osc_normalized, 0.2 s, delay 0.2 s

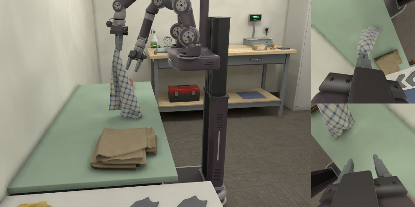R 384 -169 386, 37 44 -82, 85 -51 11, 61. L 443 94 562, 9 -1 -100, -71 70 -8, 2. Base. Camera 330 1670 759, -5 -95 -32, -100 6 -2

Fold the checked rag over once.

[-0.001, 0.001, 0.141, 0.000, 0.000, 0.000, -0.29, -0.002, 0.002, 0.141, 0.000, 0.000, 0.000, 0.96, 0.000, 0.000, 0.000]
